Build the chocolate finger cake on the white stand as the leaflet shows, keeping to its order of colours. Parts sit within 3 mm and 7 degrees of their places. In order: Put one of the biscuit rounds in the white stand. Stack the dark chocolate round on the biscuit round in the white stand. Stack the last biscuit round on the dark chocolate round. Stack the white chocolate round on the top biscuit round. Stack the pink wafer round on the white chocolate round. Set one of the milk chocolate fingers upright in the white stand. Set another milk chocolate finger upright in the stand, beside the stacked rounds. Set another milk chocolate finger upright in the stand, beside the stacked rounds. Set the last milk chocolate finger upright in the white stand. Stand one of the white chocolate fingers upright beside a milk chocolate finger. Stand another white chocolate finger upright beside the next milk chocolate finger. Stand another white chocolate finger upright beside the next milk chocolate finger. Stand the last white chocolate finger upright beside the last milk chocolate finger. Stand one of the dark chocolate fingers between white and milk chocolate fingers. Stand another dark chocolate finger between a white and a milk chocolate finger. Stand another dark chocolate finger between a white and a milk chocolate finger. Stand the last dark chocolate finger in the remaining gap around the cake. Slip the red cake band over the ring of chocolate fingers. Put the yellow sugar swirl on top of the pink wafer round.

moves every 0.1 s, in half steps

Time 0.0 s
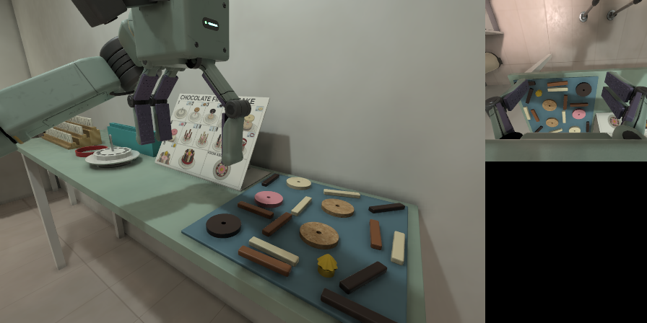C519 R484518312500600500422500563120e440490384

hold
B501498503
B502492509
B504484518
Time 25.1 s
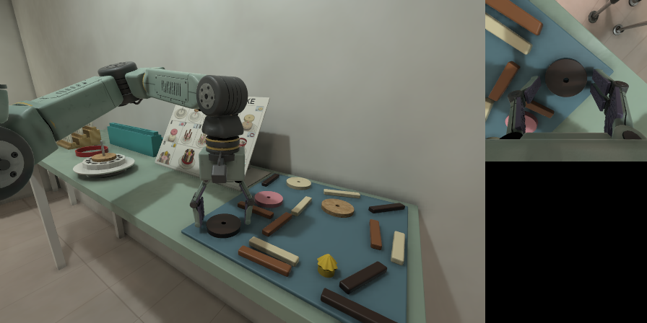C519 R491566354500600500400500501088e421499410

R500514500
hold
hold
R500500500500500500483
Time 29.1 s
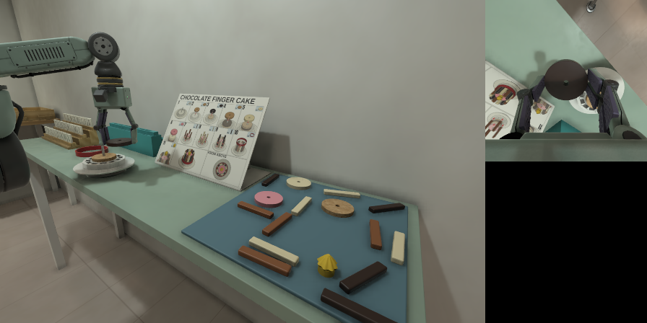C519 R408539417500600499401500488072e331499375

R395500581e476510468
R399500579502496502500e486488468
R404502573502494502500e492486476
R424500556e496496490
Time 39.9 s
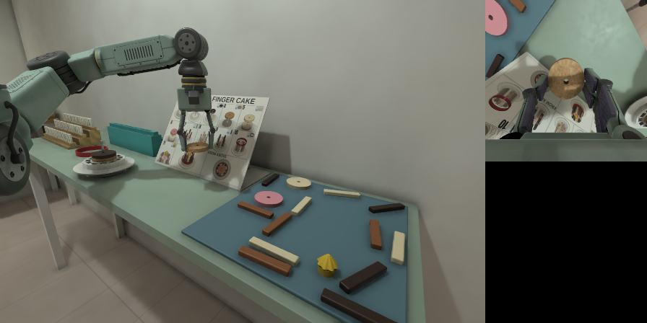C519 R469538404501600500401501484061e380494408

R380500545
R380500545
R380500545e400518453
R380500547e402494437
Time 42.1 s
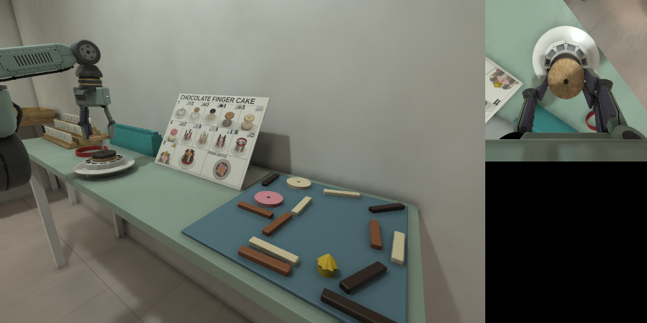C519 R381539438500600500401500484061e326502370

R500512502
R500522500
R500532500
R500540498
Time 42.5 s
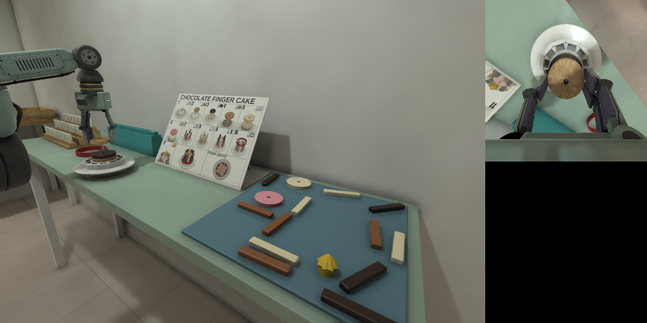C519 R381544439500600500401500484061e326504370

R500542500
R500536500
R500528500
R500516500
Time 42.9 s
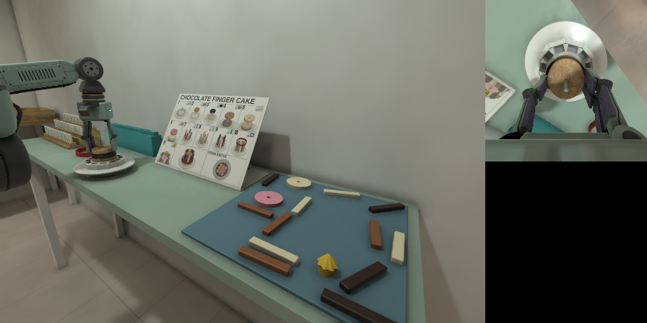C519 R381551439500600500401500484061e325508370

R500510500
hold
hold
R500502500500500500524
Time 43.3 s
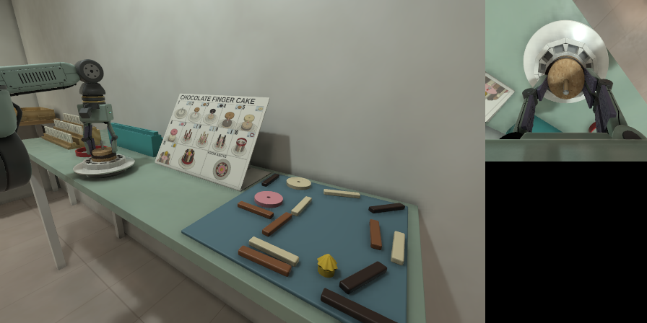C519 R381552439500600500401500484061e324508370

hold
hold
hold
hold
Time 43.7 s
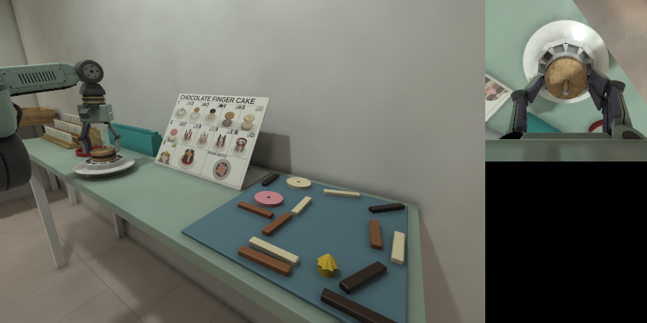C519 R380553439500600500401500484083e324508370

hold
R500498500
R500486500
R504468498
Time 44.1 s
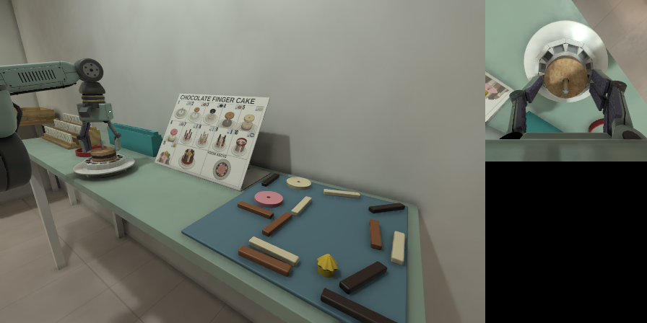C519 R380552439500600500401500484085e324508370

R516442494
R534426488500500500503
R568440476
R596474463
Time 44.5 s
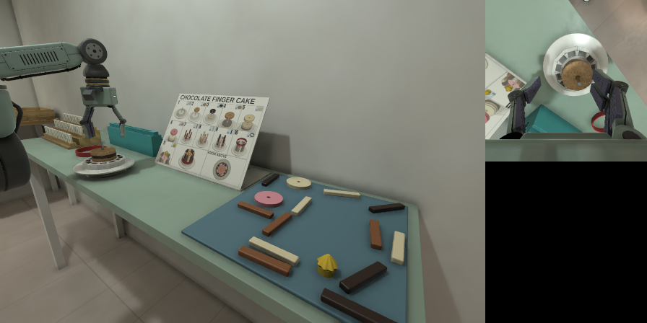C519 R388539436500600500401500484088e328501372

R614500457e534472536
R620512455e540474542
R622518455e546478548
R624522455
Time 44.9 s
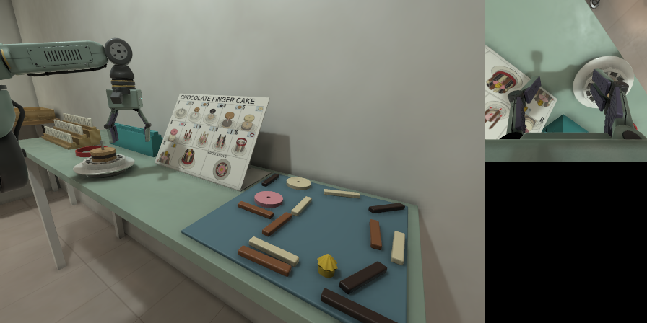C519 R415541425499600500401499484088e336495380

R624522453
R624520453
R622520453e580512573
R626522453e590516575
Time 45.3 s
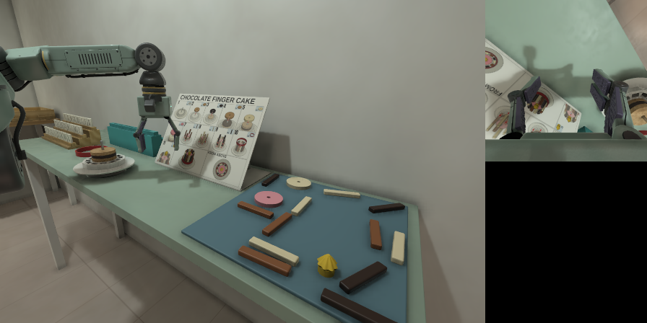C519 R438544416499600500401499484088e351493394

R622522455e596504563
R624520453e606516563
R626520453e614522559
R624522457
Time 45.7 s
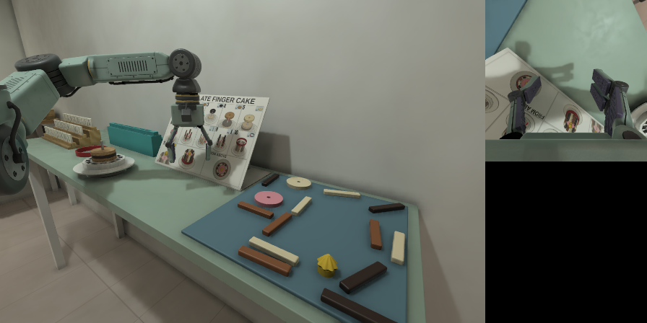C519 R466549405499600500401499484088e374496407

R624520455
R622520453
R624520453
R624522457
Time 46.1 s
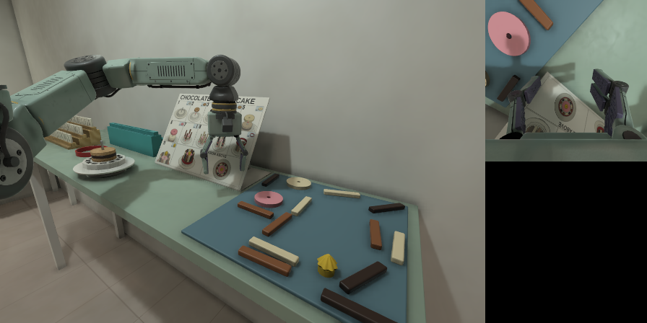C519 R488553397499600500401499484088e400495411

R626522461
R628520469
R626520495
R624520527
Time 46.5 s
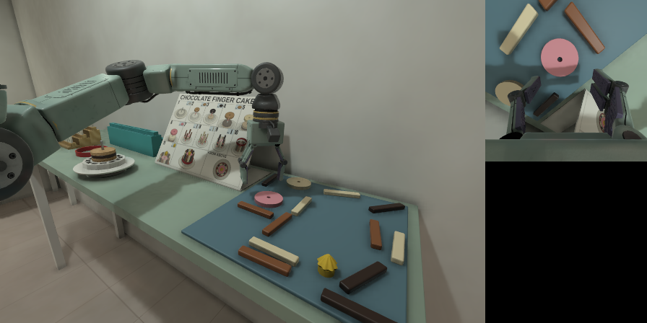C519 R518558391499600499401499484088e426498408

R616522557
R604522575
R593520581
R580518575
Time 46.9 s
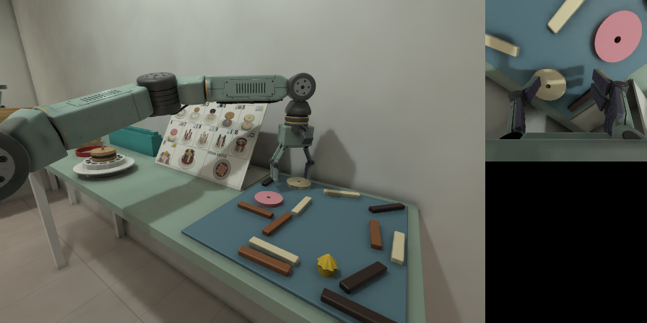C519 R537561403499600499401499484088e447505401

R556514556
R530510534
R510502518
hold
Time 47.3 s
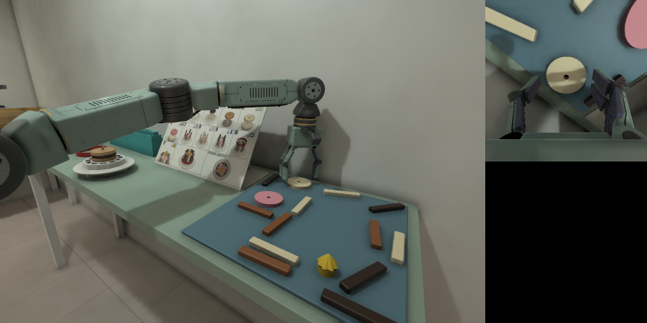C519 R545563411500600499401500484088e456509396

hold
hold
R500510498
R500520496
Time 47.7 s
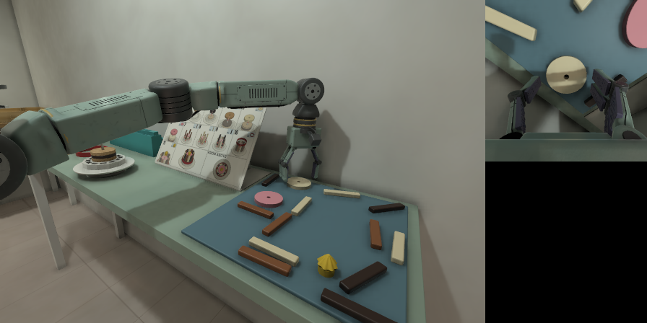C519 R545564411500600500401500484088e456509396

R500526498
R500522500
R498514502
hold
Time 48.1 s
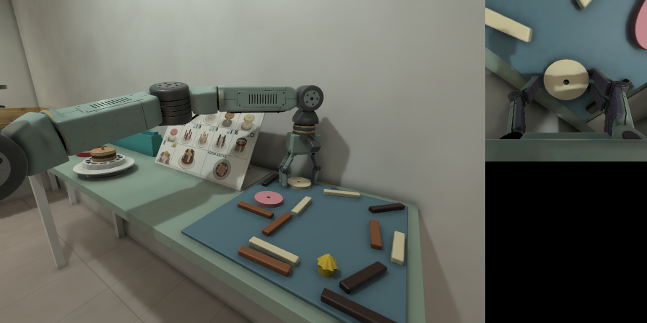C519 R545568411500600500401500484088e455511397

hold
R500500500500500500483
hold
hold
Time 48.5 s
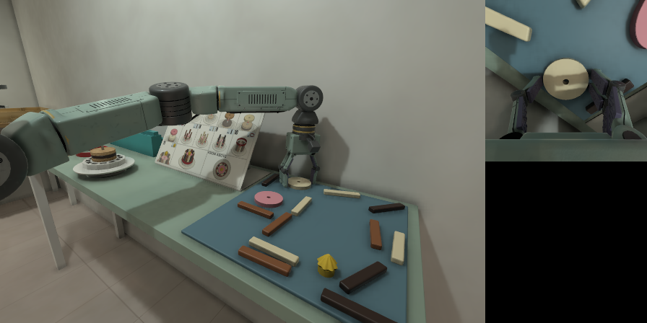C519 R545568411500600500401500484079e455511397

hold
hold
R500500500500500500496
hold
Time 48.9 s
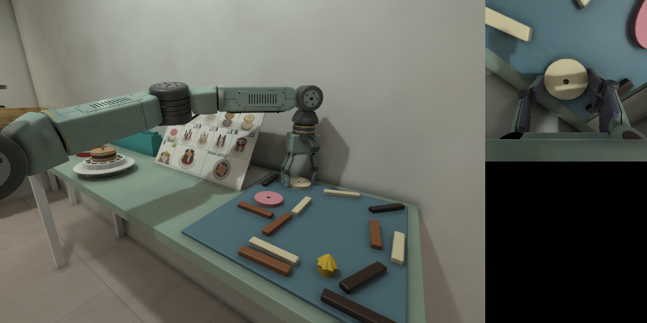C519 R545568411500600500401500484072e455511397

hold
R492486492
R482468482500500500496
R456432460500500500509
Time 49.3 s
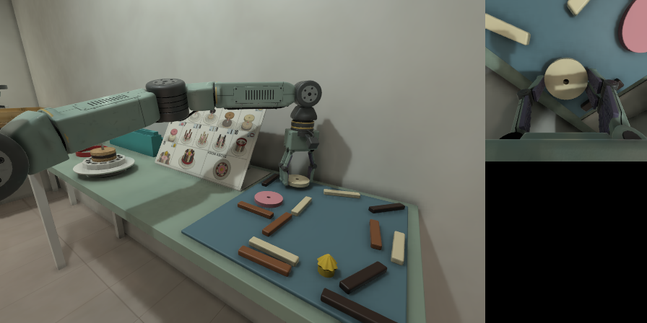C519 R542564408500600500401500484071e453509398

R432406438
R410388425500500500490
R400394423
R386418437498500502509
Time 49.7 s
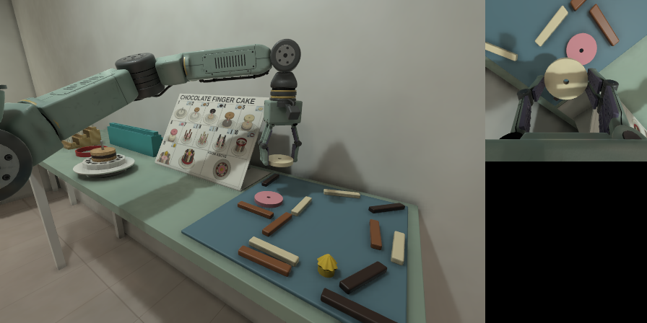C519 R523542393501600501401502484071e436495404

R378450461e396474525
R372476495e390508533
R372492521
R372498539
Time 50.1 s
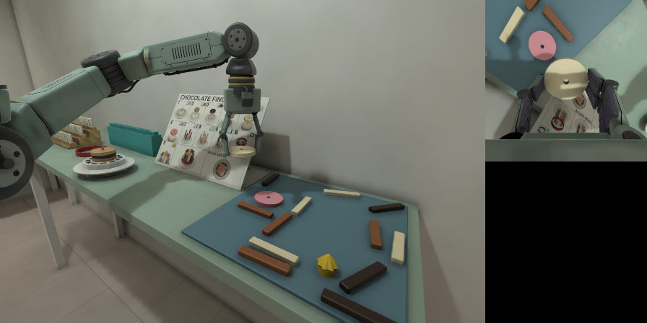C519 R497538394501600501401501484072e412493409

R374500545
R374500547
R374500549e374504485
R378500547e380504475
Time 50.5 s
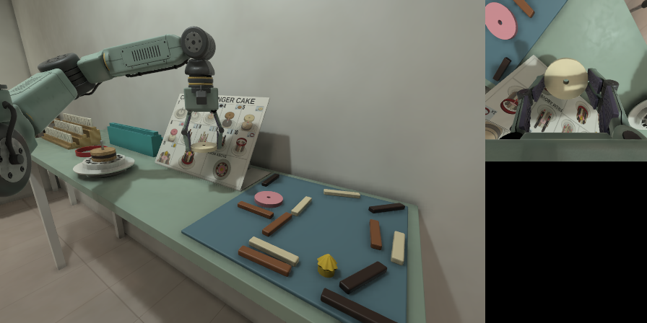C519 R471538403501600501401501484072e385495410

R376498547498500502500e384516471
R374500549e388528467
R376500549e394522459
R374500549e396510445
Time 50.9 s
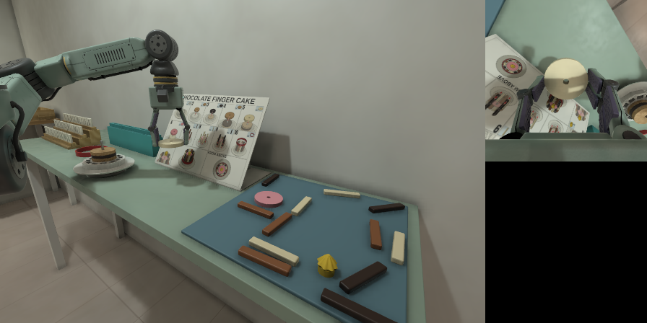C519 R448538412501600500401501484072e361500403

R374498547e400488429
R374498547e410492427
R376498547e422504433
R378500547e434492428
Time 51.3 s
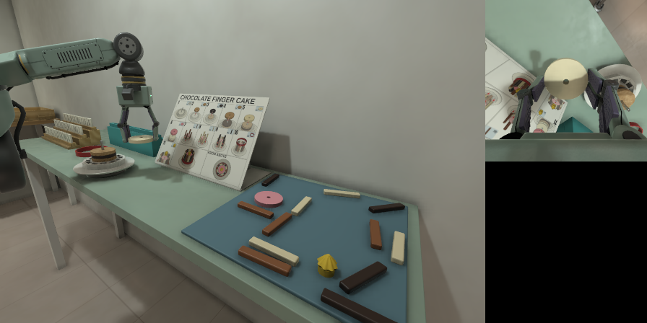C519 R419538423501600499401501484072e341500388

R376500549e442496432
R374500547e450510442
R378502547e460496442
R384502545e470488448
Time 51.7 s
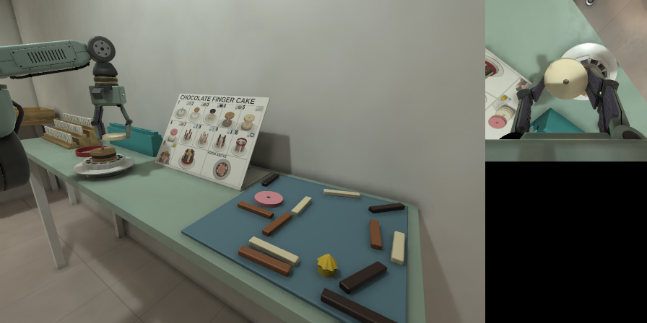C519 R397538432501600499401501484072e330499375

R396500539e478498462
R430506526
R462512514
R486508506
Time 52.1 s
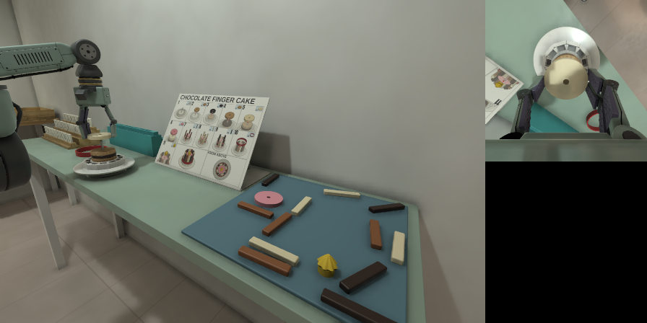C519 R381540438500600499401500484072e327500370

R496504502
hold
hold
R502500502
R502500504
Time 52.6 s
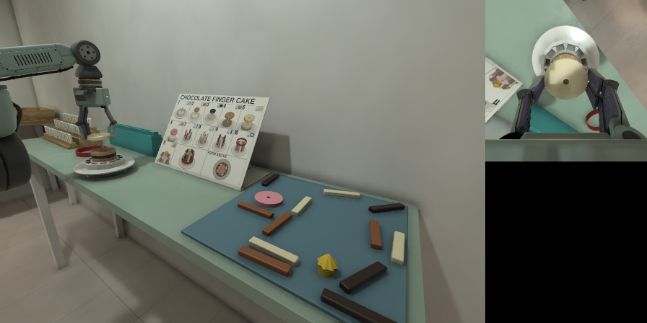C519 R380540438500600500401500484072e326501370

R502508502
R500516500
R500528500
R500536500
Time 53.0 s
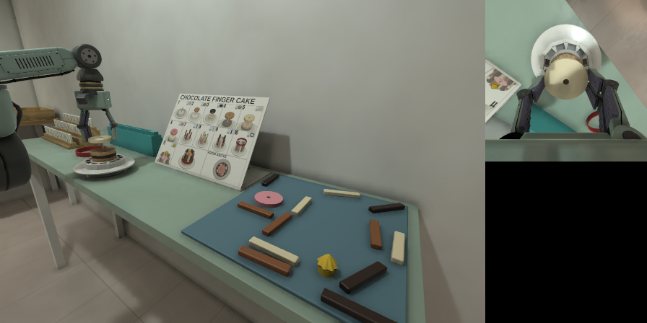C519 R381543439500600500401500484072e326502370

R500538500
R500532500
R500520500
R500510500
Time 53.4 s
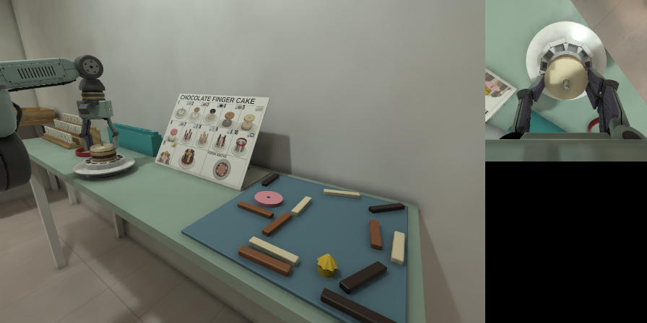C519 R381550439500600500401500484072e325506370

R500504500
hold
hold
R500502500500500500513
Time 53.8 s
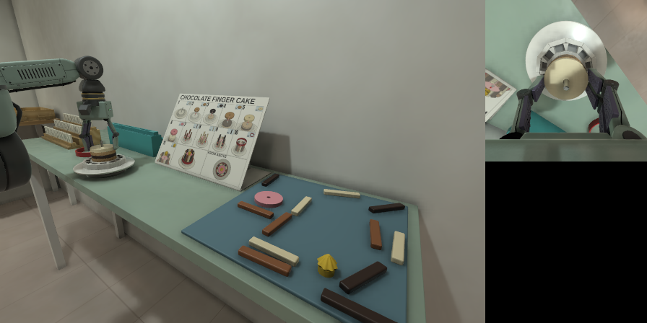C519 R381550439500600500401500484072e325506370

hold
hold
hold
hold
hold
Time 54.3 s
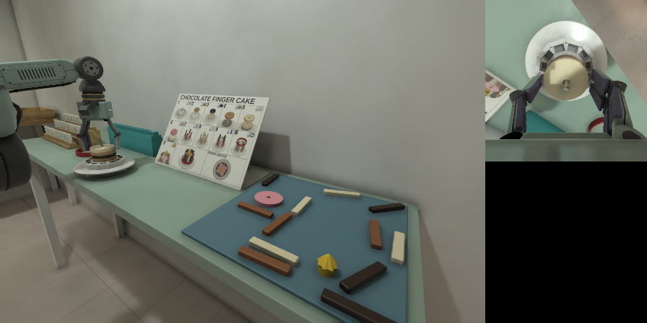C519 R381550439500600500401500484085e325506370

R500492500
R500478500
R508460498
R522440492
